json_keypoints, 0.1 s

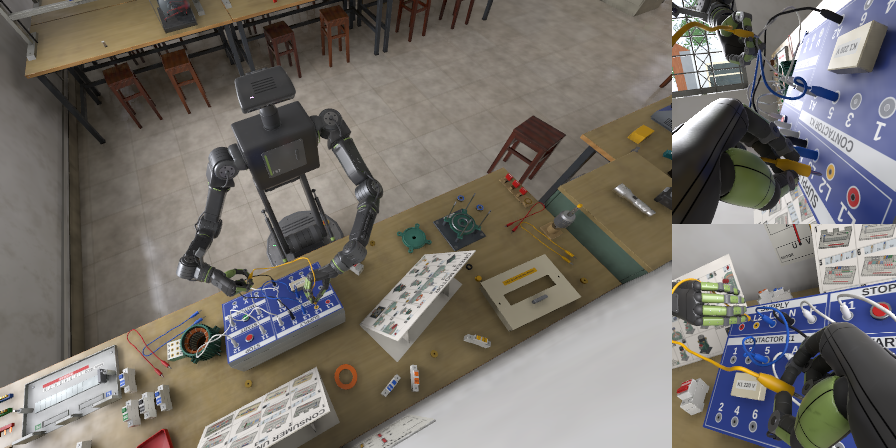R 433 -292 976, 0 87 -49, 100 3 4, 0, tips 17 36 106, 19 56 107, 6 45 63, -10 43 56, -22 42 50. L 602 -119 973, 60 -53 -60, 62 78 -8, 1, tips 13 -39 123, 22 -58 127, 4 -53 124, -13 -49 122, -28 -51 109. Base. Camera 943 -153 2018, -47 19 -86, 44 90 -4
{"right": {"points": [433.8, -396.5, 1035.3, 423.2, -292.3, 975.9, 443.2, -291.7, 976.8], "thumb": [17.2, 35.9, 105.8], "index": [18.7, 56.0, 107.2], "middle": [6.5, 45.2, 62.6], "ring": [-10.0, 43.0, 55.6], "little": [-21.9, 41.8, 50.5]}, "left": {"points": [529.9, -55.2, 1044.5, 608.6, -110.8, 972.2, 595.7, -127.2, 973.8], "thumb": [13.2, -39.3, 123.5], "index": [22.3, -57.9, 126.8], "middle": [4.3, -52.5, 124.4], "ring": [-12.5, -48.8, 121.8], "little": [-27.8, -50.9, 109.1]}, "base": [0.0, 0.0, 0.000]}

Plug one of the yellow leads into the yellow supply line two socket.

{"right": {"points": [433.7, -396.7, 1034.2, 422.7, -293.4, 973.3, 442.9, -292.7, 974.2], "thumb": [18.5, 45.8, 100.9], "index": [20.8, 47.0, 102.2], "middle": [6.5, 44.8, 63.0], "ring": [-10.3, 42.4, 55.7], "little": [-21.4, 41.4, 50.8]}, "left": {"points": [530.3, -54.9, 1043.7, 608.7, -110.8, 971.4, 596.4, -126.5, 972.9], "thumb": [16.3, -52.0, 119.1], "index": [20.6, -45.4, 122.5], "middle": [4.5, -50.5, 123.2], "ring": [-12.5, -49.6, 121.7], "little": [-27.8, -51.7, 109.1]}, "base": [0.1, -0.1, 0.000]}
